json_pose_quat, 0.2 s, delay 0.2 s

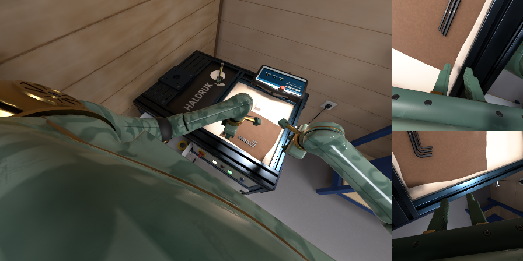R 479 -149 1022, 42 0 -91, 91 -2 42, 33. L 413 76 965, 2 -3 -100, -99 -15 -2, 25. Base. Head 34 60. Camera 79 38 1519, 41 28 -87, 57 -82 0
{"right": {"position": [0.479, -0.149, 1.022], "rotation": [0.151, 0.695, 0.685, 0.157], "gripper": 0.033}, "left": {"position": [0.413, 0.076, 0.965], "rotation": [0.005, 0.758, -0.652, 0.019], "gripper": 0.025}, "base": [0.000, 0.000, 0.000], "head": [0.602, 1.050]}

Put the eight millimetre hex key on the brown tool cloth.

{"left": {"position": [0.366, 0.150, 0.968], "rotation": [0.016, 0.825, -0.564, 0.027]}}
